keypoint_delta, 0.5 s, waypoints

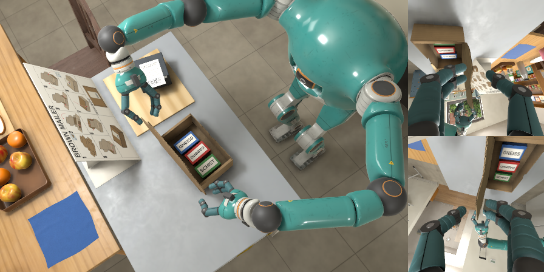R -249 940 434, 26 73 -63, 73 27 62, 35, tips 0 -26 146, 12 25 147, -12 25 147. L -71 1033 210, -63 68 37, -64 -19 -74, 34, tips 0 26 145, 12 -25 146, -12 -25 146. Base. Camera 2018, -8 93 36, 100 8 0

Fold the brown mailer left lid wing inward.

R508521487507503505494498494t500505500i500496500m500496500 L489520514505500506492496492t500495500i500505500m500504500 B500500500
